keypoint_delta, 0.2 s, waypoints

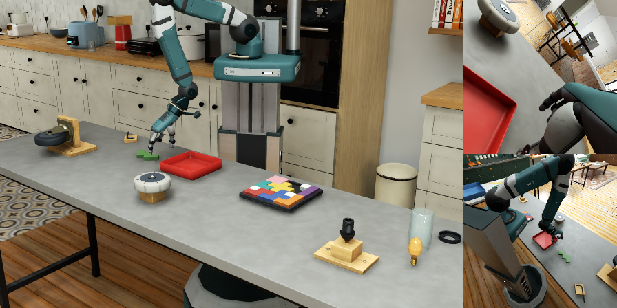R -268 635 1919, -10 99 14, -80 0 -59, 48, tips 15 4 124, 15 91 126, 6 43 74. Base. Camera 1561, 0 33 95, 100 1 0

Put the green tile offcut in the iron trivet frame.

R419518598538504459506504509t500500500i500500500m500500499 B500500500
